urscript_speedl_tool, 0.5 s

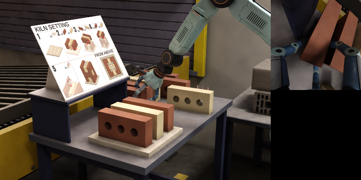R 19 561 1781, -55 76 35, 54 0 84, 86, tips 0 -51 146, 44 26 147, -44 25 147. Base. Camera 633, 0 29 96, 100 0 0

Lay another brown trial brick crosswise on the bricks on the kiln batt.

speedl(in_tool([0.000, 0.000, 0.000, 0.00, 0.00, 0.00]), a=5)
rq_move(152)
set_thumb([0.000, 0.035, -0.004])
set_index([-0.032, -0.018, -0.004])
set_middle([0.032, -0.018, -0.005])
set_base([0.000, 0.000, 0.000])
